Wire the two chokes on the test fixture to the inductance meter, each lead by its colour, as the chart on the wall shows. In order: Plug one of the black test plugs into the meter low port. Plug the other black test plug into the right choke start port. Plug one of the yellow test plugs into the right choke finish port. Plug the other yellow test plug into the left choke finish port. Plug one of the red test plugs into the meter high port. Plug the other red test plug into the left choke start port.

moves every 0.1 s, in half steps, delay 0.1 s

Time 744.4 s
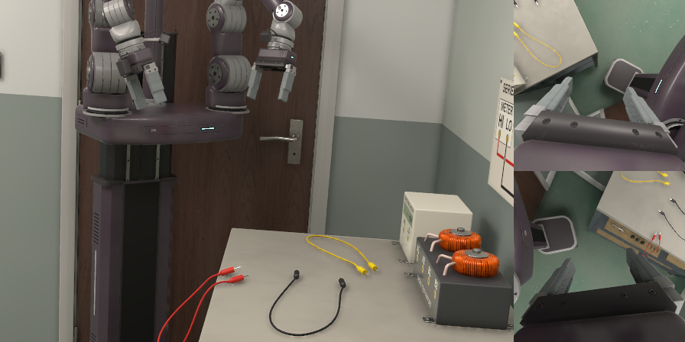C512 R441564736538592494554473420094e402472793 L510562776482594470421505562094e481472837

hold
B501498503
B503492510
B507484520
B511475531
B515468540
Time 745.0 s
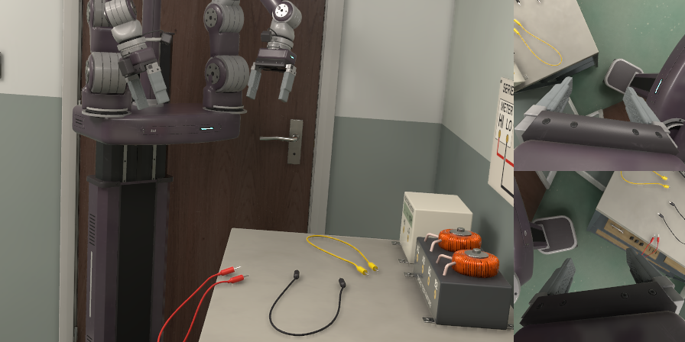C512 R442564733538592496557473423094e401472789 L510562776483593469419505558094e479472835

B518461549
B521455557
R501500497 B524451563
L501500497 B527447569
B528443573
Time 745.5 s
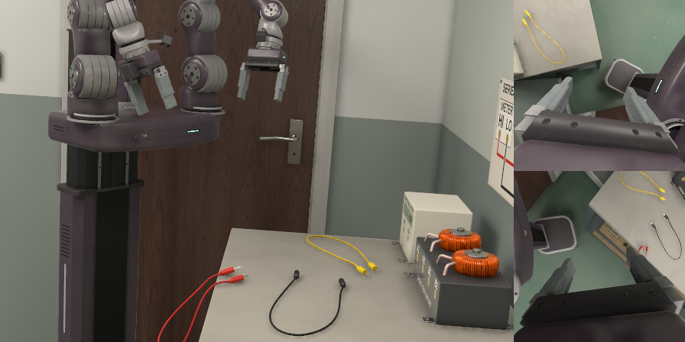C512 R448564712539592504572473437094e396472761 L505562769490594466408505540094e464472821

B529441576
B531440578
B531440578
B530440578
B529442575
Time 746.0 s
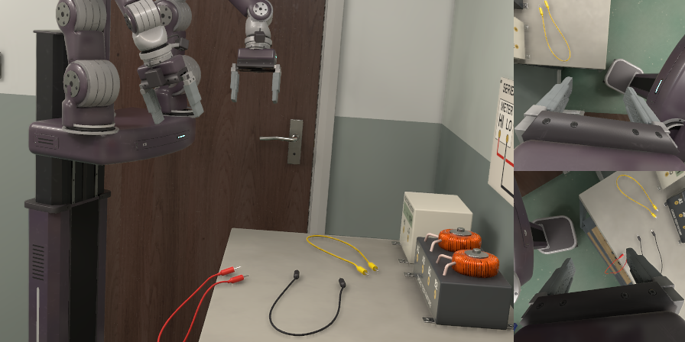C512 R464564686536592515588473461094e400472719 L502562757500594465401505511094e447472796

B527445571
B525449566
B523453560
B520459553
B516465545
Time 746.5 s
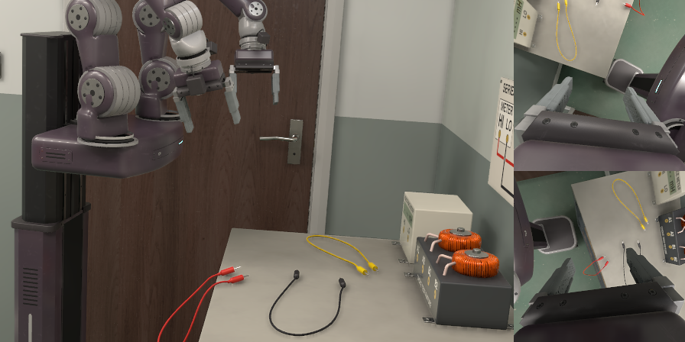C512 R484564669530592524595473484094e414472683 L503562747509594466401505486094e439472771

B512472535
B509480525
B505489515
hold
hold
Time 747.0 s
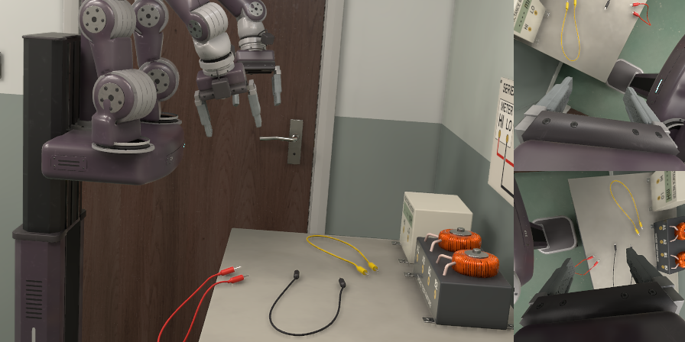C512 R493565664528592527596473494094e424472668 L504562743513594468403505476094e438472758

hold
hold
hold
hold
hold
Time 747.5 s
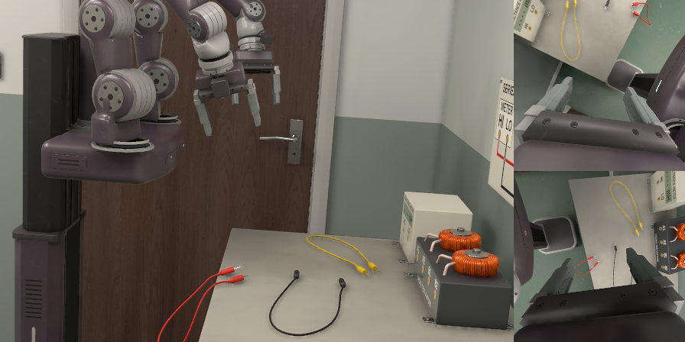C512 R493564665528592527596473494094e424472669 L503562744513594467403505476094e438472758

hold
R503502501500498500460
R518514497496484495460
R533530491492466492460
R542544487488448488473
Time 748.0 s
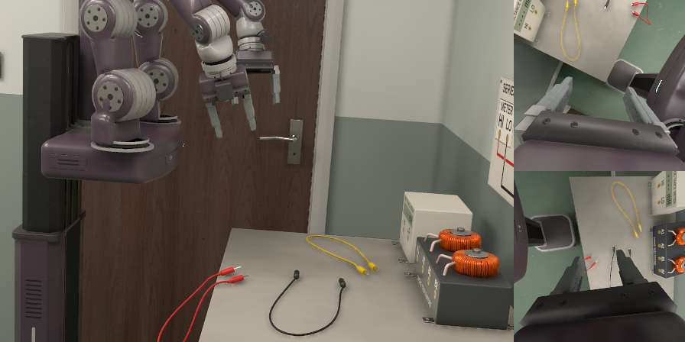C512 R495567664527592527596471503053e427472667 L503562744513594467403505476094e438472758

R546550485485434485500
R540550487484430483500
R535548490485428480500
R531546491485426480500
R527544491485428480500
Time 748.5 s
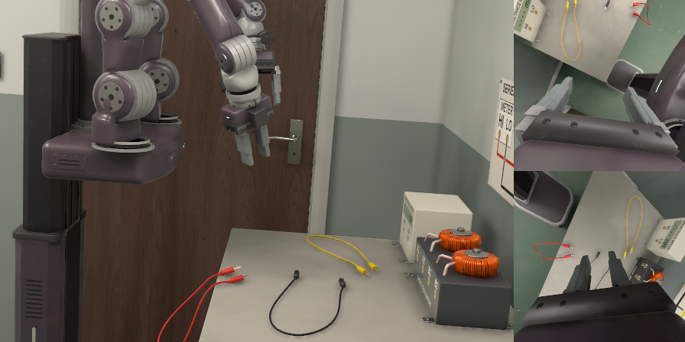C512 R507580661523592531569462561034e449475659 L503562744513594467403505476094e438472758

R524546490487428479500
R522544491489428479500
R520544491489428479500
R519544494489428479500
R519544494490428476500
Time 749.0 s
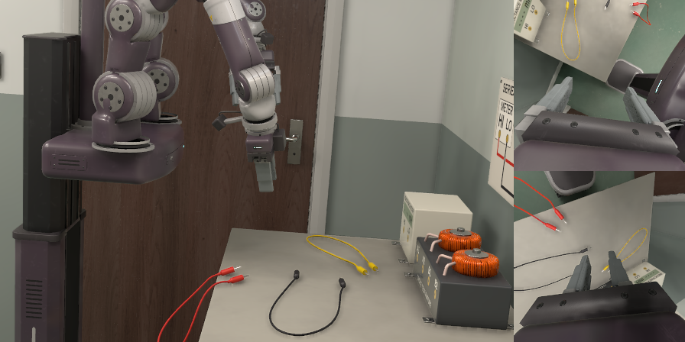C512 R514593659518592535506464593034e465483652 L503562744513594467403505476094e438472758

R518546492492428475500
R518546492493430477500
R520546491492428475500
R522548491494428474500
R524550490494430474500
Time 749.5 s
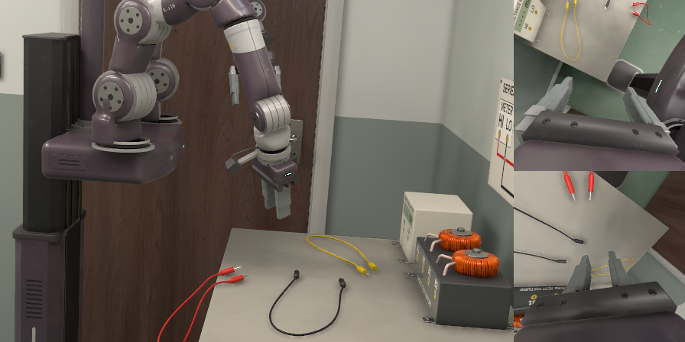C512 R520606656513591539438477575034e477494647 L503562744513594467403505476094e438472758

R529554488494430474500
R531552487496436476500
R529544488496450480500
R525532487497464484500
R518518492498480490500
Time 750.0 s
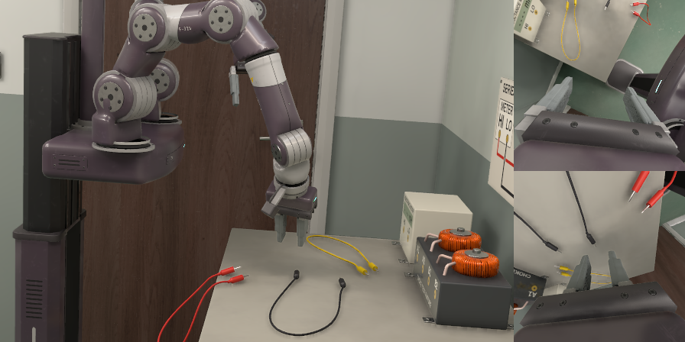C512 R528620653508591541404496528034e488509642 L504562744513594467403505476094e438472758

R511510495498490494500
R504502498498496496500
hold
hold
hold
hold
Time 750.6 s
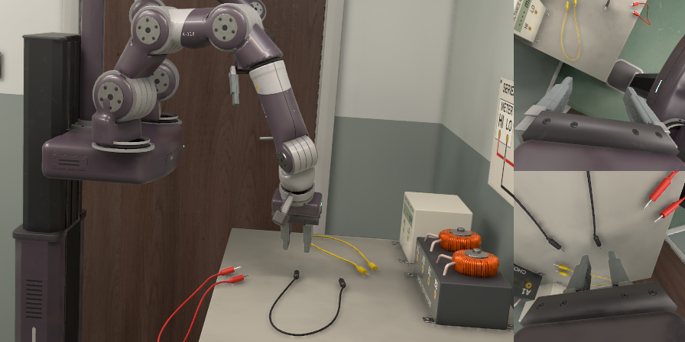C512 R530623652509591541402500521034e490512641 L504562744513594467403504476094e438472758

hold
R496496502
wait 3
R500514504500494500500
R501530508500488500500
R502540510500482500500
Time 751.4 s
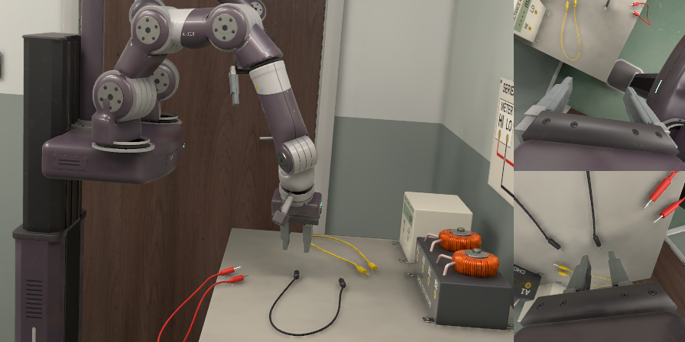C512 R530624652508591541402500519034e491513641 L503562744513594467403505476094e438472758

R500546511500480500500
R500548511500488500500
R501544508500496500500
R500532504
R498520501e509516496
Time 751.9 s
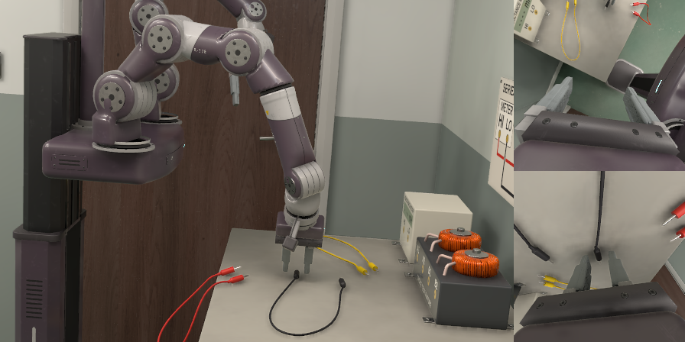C512 R531636655502591542400499506034e497525641 L504562744513594467403505476094e438472758

R498510501e509506496 Le504496500
hold
hold
R498502501500500500466
hold
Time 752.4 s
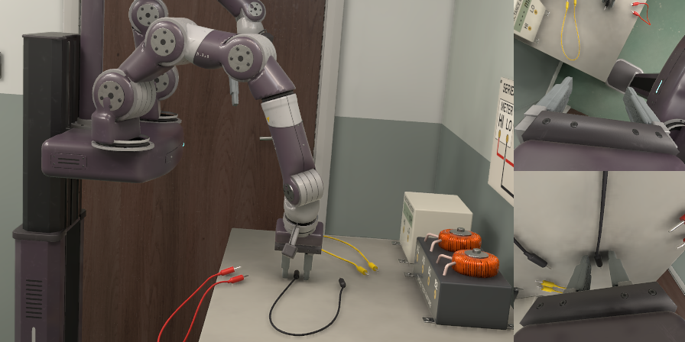C512 R531639655503591542400500506034e498526641 L503562744513594467403505476094e438471758

R498502501
hold
hold
hold
hold
